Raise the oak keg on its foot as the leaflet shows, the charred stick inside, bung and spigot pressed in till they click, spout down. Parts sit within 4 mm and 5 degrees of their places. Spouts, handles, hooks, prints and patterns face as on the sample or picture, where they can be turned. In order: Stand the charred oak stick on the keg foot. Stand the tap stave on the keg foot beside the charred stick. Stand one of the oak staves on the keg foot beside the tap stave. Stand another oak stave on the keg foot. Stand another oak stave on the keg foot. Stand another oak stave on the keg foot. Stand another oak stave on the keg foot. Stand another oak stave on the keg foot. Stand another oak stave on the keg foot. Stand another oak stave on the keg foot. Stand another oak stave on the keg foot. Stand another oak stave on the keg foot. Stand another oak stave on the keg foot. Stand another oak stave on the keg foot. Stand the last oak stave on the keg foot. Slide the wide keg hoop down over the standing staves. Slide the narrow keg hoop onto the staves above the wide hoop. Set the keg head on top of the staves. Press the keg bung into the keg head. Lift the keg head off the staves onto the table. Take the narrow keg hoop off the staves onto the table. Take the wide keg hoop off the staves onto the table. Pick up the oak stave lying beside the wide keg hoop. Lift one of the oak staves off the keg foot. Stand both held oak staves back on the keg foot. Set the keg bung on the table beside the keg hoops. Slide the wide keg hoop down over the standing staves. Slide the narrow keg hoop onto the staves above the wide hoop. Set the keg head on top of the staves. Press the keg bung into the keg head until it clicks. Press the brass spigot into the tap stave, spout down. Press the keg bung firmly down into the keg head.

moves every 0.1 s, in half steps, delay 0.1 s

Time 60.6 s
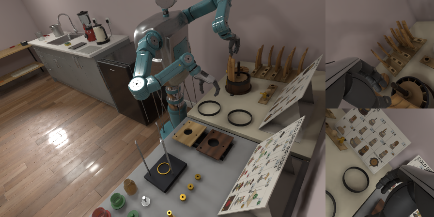C537 R534651471500600500586500450060t515510624i524584625m506584625e446616454 L585629533500600500424500435019t515470624i524436626m506436625e581561584

B499504477
B499506467
B499507458
B499509450
B498510442
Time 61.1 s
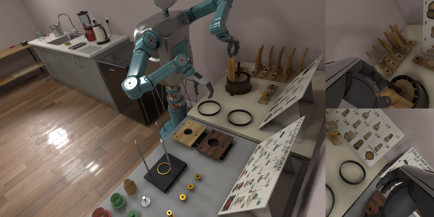C537 R522651468500600500580500440060t515510624i524584625m506584625e431616462 L580629524500600501417500444019t515470624i524436626m506436625e581562573

B498511435
B498512430
B499513426
B499514423
B498514421
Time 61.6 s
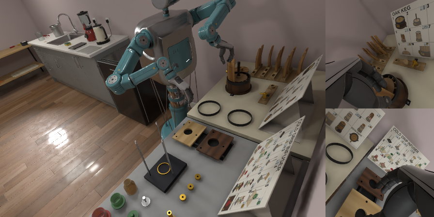C537 R494651466500600500562500421060t515510624i524584625m506584625e404616486 L564629506500600501406501467019t515470624i524436626m506436625e578562552

B498514420
B498514421
B499513424
L502500499 B499512429
B498512434
